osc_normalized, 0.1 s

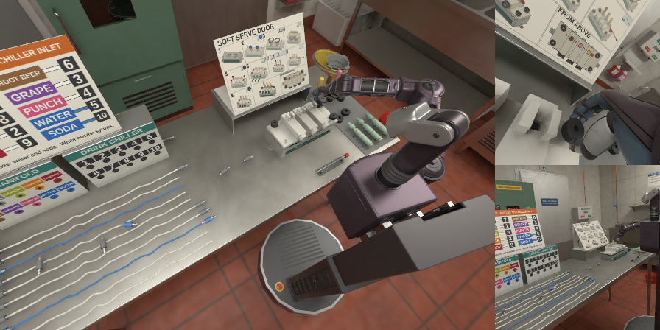R 561 -141 923, 0 1 -100, 100 -9 0, 20, tips 5 24 103, 21 56 105, 5 57 105, -8 35 48, -18 35 43. Base. Camera -108 435 1703, 48 -18 -86, -29 -96 4

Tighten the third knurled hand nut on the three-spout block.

[-0.001, -0.004, 0.002, 0.000, 0.000, 0.000, 0.88, 0.000, 0.000, 0.000, 0.000, 0.000, 0.000, 0.000, 0.000, 0.000, 0.000, 0.000, 0.000, 0.000, 0.000, 0.000, 0.000, 0.000, 0.000]
